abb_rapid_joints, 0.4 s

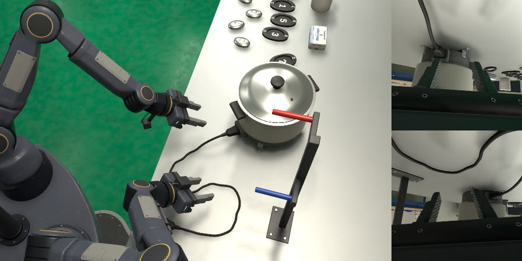R joints 37 46 47 137 36 -65 109, 472 -194 892, 77 -8 -63, -1 99 -13, 55. L joints -6 48 16 104 54 -25 108, 596 14 905, 69 -25 -68, 31 95 -3, 54. Torso joints 504. Base. Camera 248 -612 1993, 24 46 -85, 84 -54 -5
T_ROB_R: MoveAbsJ [36.9,46.3,46.8,137.0,36.4,-64.8,109.4], vmax, fine, tool0;
T_ROB_R: g_MoveTo 54.5;
T_ROB_L: MoveAbsJ [-6.2,48.5,16.0,103.6,53.9,-25.5,107.6], vmax, fine, tool0;
T_ROB_L: g_MoveTo 54.2;
Set_torso [504.2];
Set_base [0.0,0.0,0.0];

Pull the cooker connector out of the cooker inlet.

T_ROB_R: MoveAbsJ [30.0,60.7,44.8,132.3,32.7,-82.3,123.4], vmax, fine, tool0;
T_ROB_L: MoveAbsJ [-12.8,62.0,18.4,96.1,46.0,-43.0,119.6], vmax, fine, tool0;
